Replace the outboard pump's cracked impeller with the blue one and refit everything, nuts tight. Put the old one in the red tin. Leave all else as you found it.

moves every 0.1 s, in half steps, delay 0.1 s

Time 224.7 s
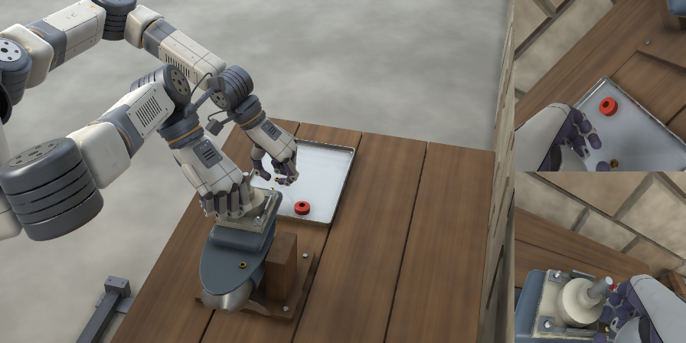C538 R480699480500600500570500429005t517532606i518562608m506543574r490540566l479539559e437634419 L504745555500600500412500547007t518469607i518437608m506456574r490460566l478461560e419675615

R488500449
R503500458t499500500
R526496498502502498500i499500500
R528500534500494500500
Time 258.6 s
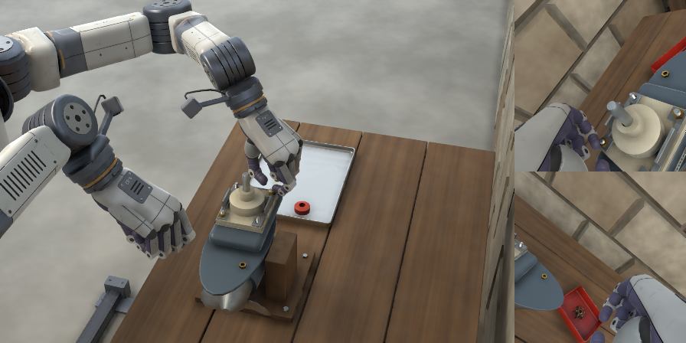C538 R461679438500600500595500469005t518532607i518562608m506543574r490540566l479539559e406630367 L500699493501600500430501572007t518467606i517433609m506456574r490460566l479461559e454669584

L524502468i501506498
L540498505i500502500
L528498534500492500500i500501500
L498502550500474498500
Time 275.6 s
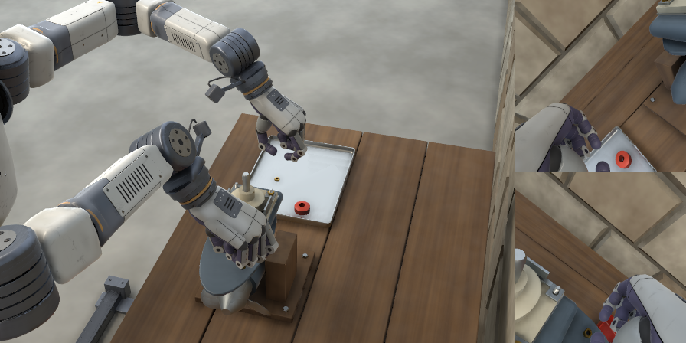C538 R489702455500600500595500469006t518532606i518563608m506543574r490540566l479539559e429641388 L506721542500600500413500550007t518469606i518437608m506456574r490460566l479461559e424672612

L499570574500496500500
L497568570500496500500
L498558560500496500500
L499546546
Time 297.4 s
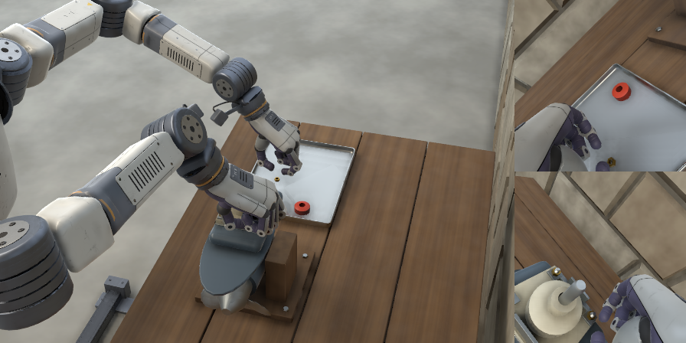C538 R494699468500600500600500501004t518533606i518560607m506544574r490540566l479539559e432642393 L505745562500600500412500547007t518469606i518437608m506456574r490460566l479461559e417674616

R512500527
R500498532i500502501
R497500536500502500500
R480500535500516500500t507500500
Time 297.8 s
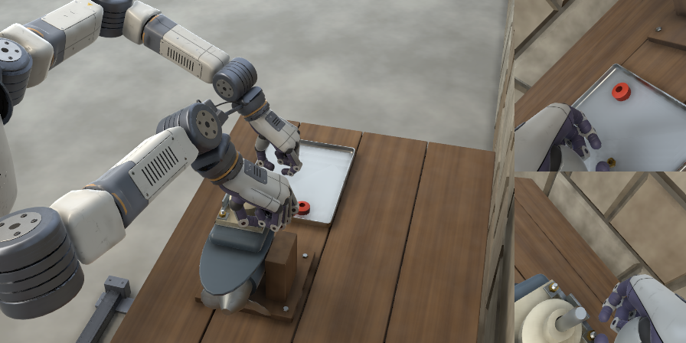C538 R498699471500600500600500500004t511533607i518561608m506544574r490540566l479539559e434642399 L505745562500600500412500547007t518469606i518437608m506456574r490460566l479461559e417674616

R464500531500528500500t509500500
R463498517500528500500t513497501
R468496504500520500500t515494502
R484498475498514500500t504498500i500498499
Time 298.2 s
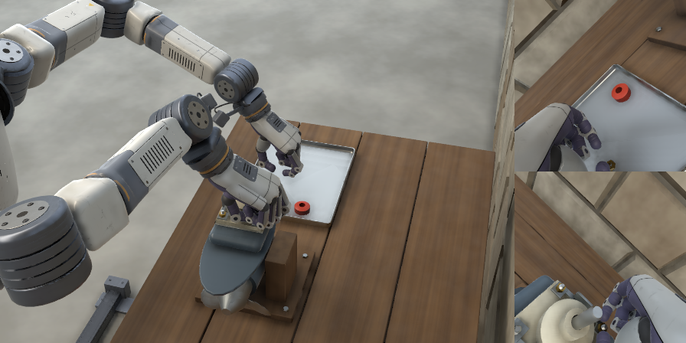C538 R493699474500600500598500482005t517534606i518565610m506544574r490540566l479539559e435640401 L505745562500600500412500547007t518469606i518437608m506456574r490460566l479461559e417674616

R491502465500506500500
R512502465t501498501i500493497
R531500482t498500501i500495498
R533500508i500499499
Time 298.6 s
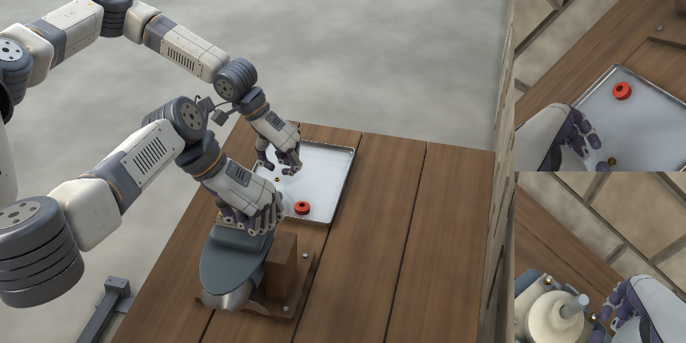C538 R494699467500600500598500478006t520532606i518561608m506544574r490540566l479539559e434640399 L505745562500600500412500547007t518469606i518437608m506456574r490460566l479461559e417674616

R518502527t498501500i500501501
R508500531i500501501
R503500536500498500500
R480500533500484500500t508501499
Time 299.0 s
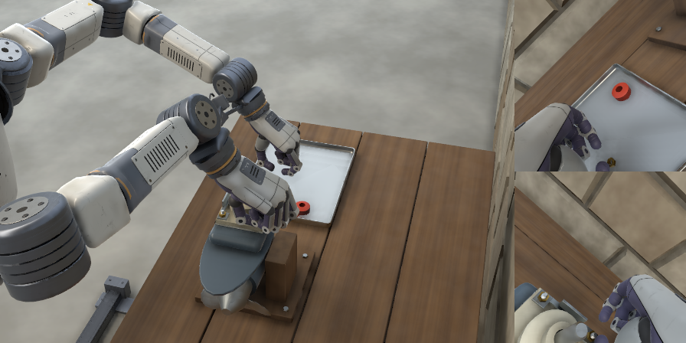C538 R498699470500600499598500478005t510532607i518561608m506544574r490540566l479539559e435641403 L505745562500600500412500547007t518469606i518437608m506456574r490460566l479461559e417674616

R460500529502470500500t510501499
R463498515502468500500t513498500
R479496491498476498500t509497501
R490498475500486500500t500499501i501494497
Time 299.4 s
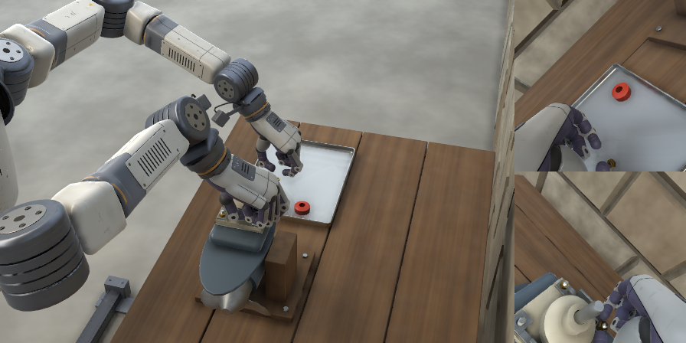C538 R493699473500600500600500497007t520534606i517568611m506544574r490540566l479539559e433641397 L505745563500600500412500547007t518469606i518437608m506456574r490460566l479461559e417674616

R498500466i501491496
R516500477t497500500i501491495
R536500495i501496498
R531500516i500500501
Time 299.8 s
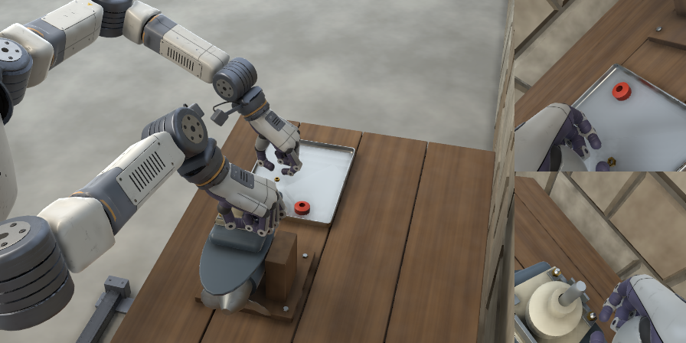C538 R495699468500600500600500501004t518533606i518560606m506544574r490540566l479539559e432643394 L505745562500600500412500547007t518469606i518437608m506456574r490460566l479461559e417674616

R512500525i500502501
R491500519i499502501
R479500514
Rt505499501
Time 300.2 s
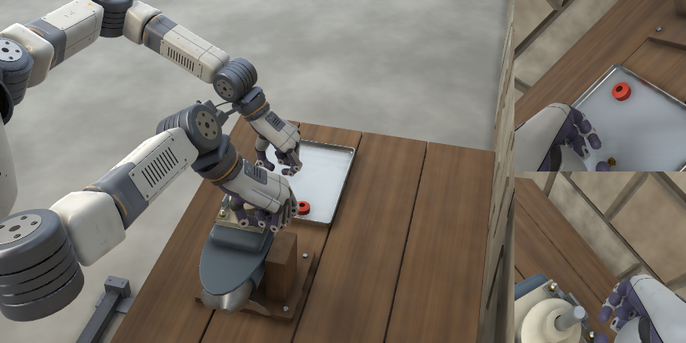C538 R497699470500600500600500500003t514534605i518561607m506544574r490540566l479539559e433642396 L505745562500600500412500547007t518469606i518437608m506456574r490460566l479461559e417674616

R489498511t506498501
R498498502498500500500t501499500
hold
Rt499500500
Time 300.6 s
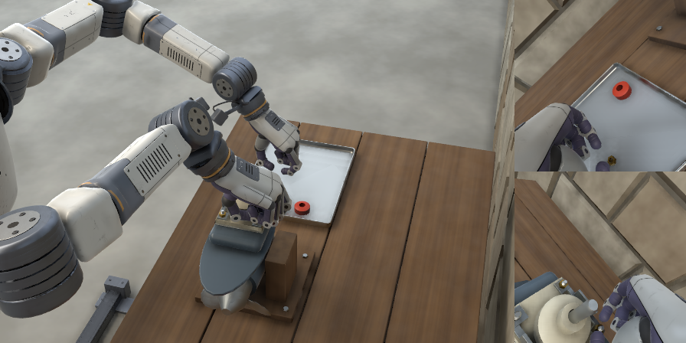C538 R495699472500600500600500501005t519533606i518561608m506544574r490540566l479539559e433642397 L505745563500600500412500547007t518469606i518437608m506456574r490460566l479461559e417674616

hold
R498500502500502500500
R491500515500516500500
R484502523500530500500
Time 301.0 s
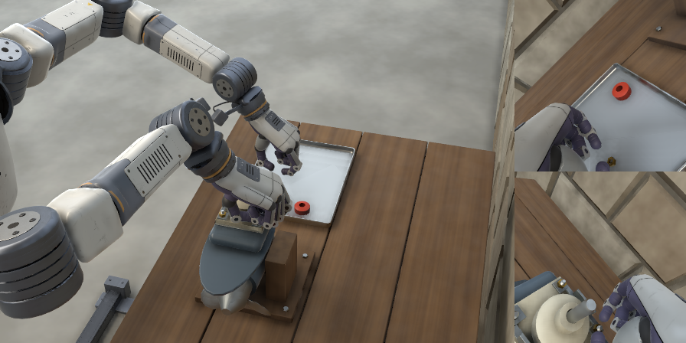C538 R495699472500600500600500498005t518532606i518561608m507544574r490540566l479539559e434642398 L505745562500600500412500547007t518469606i518437608m506456574r490460566l479461559e417674616

R482500507500530500500
R487500483500524500500i500499500
R486502469
R489502461
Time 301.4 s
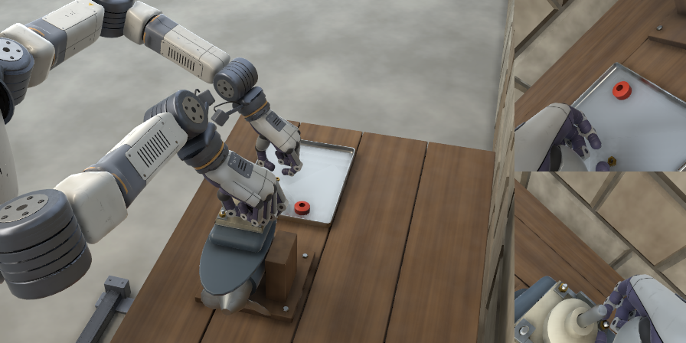C538 R493699473500600500598500479007t517533606i518566609m506544574r490540566l479539559e434640400 L506746563500600500412500547007t518469606i518437608m506456574r490460566l479461559e417674616

R510502467i500494498
R535500483
R535502510i500499500
R518502527i500501500
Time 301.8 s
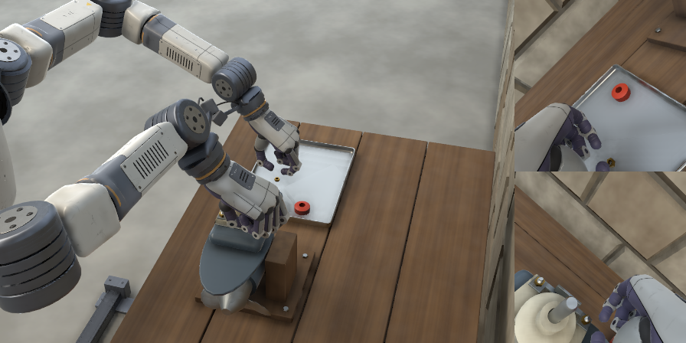C538 R496699467500600500598500478005t518532606i518560607m506544574r490540566l479539559e434641399 L505745562500600500412500547007t518469606i518437608m506456574r490460566l479461559e417674616

R506500532
R500500534
R480500533502484500500t507500500
R460500529500468500500
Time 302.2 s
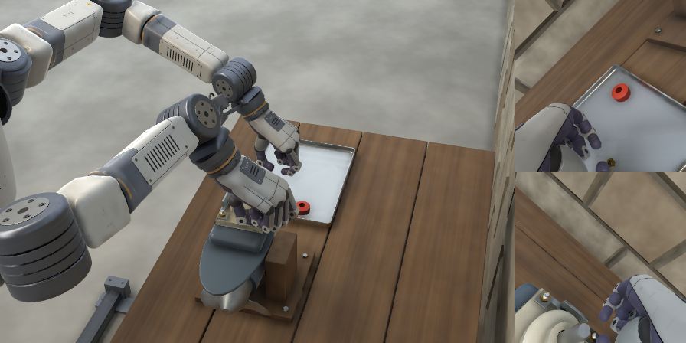C538 R497699471500600499598500479003t509534605i518561607m506544574r490540566l479539559e435641402 L505745561500600500412500547007t518469606i518437608m506456574r490460566l479461559e417674616

R463498513500468500500t512496502
R479496491500476498500
R490498473500486500500t500499500i501493497
R498500466i502490497
